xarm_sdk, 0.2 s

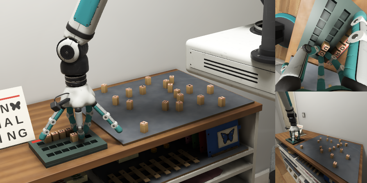R 475 341 892, 0 0 -100, 87 -50 0, 19, tips 0 -17 148, 108 -34 133, 11 15 147, -10 13 147, -109 -35 133. Base. Camera -535 853 1444, 76 -54 -36, -59 -80 -4
arm.set_servo_cartesian([474.9, 340.7, 891.5, -179.9, 0.2, 60.3])
arm.set_gripper_position(102)
arm.move_thumb(0.0, -17.4, 147.6)
arm.move_index(108.4, -34.4, 133.3)
arm.move_middle(11.3, 14.5, 146.7)
arm.move_ring(-9.7, 13.3, 147.2)
arm.move_little(-109.0, -35.2, 132.7)
base.move(0.0, 0.0, 0.0)

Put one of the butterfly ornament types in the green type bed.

arm.set_servo_cartesian([475.2, 340.5, 897.3, -179.9, 0.2, 60.3])
arm.set_gripper_position(153)
arm.move_thumb(0.0, -23.4, 147.6)
arm.move_index(108.1, -35.3, 133.5)
arm.move_middle(15.3, 20.5, 146.7)
arm.move_ring(-13.7, 18.3, 147.2)
arm.move_little(-109.9, -35.2, 131.7)
